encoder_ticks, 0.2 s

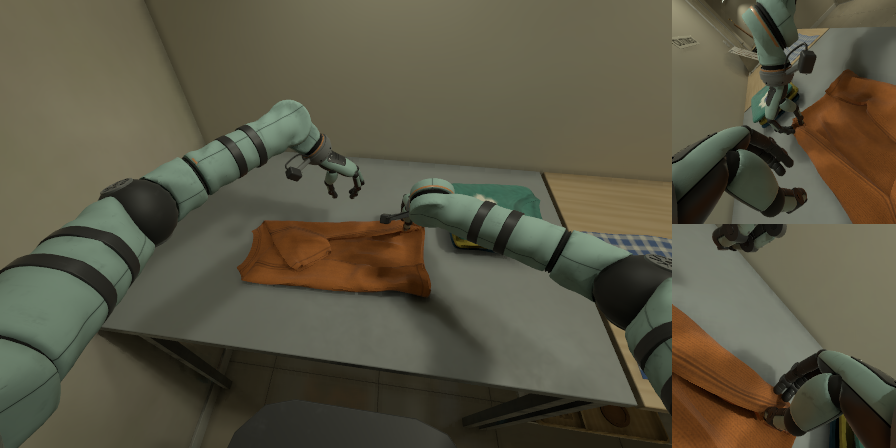R joints 63 31 -69 76 52 -71 87, 595 -87 27, 0 0 -100, 100 3 0, 16, tips 13 26 104, 18 54 105, 3 56 105. L joints 69 30 -53 57 114 -74 -29, 595 67 108, 0 0 -100, -21 98 0, 26, tips 13 -20 104, 18 -59 105, 3 -59 105. Torso joints 274. Base. Head 8 46. Camera 122 11 596, 62 10 -78, 14 -99 -1
2770,2406,1264,2916,2638,1244,3032,16,13,26,104,18,54,105,3,56,105,2832,2394,1446,2702,3344,1207,1716,26,13,-20,104,18,-59,105,3,-59,105,274,0,0,2048,2139,2572

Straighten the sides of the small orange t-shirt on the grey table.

2768,2408,1263,2921,2636,1245,3032,0,17,57,89,17,34,97,4,45,101,2832,2394,1446,2702,3344,1207,1716,25,13,-20,104,18,-58,105,3,-59,105,274,0,0,2048,2138,2572
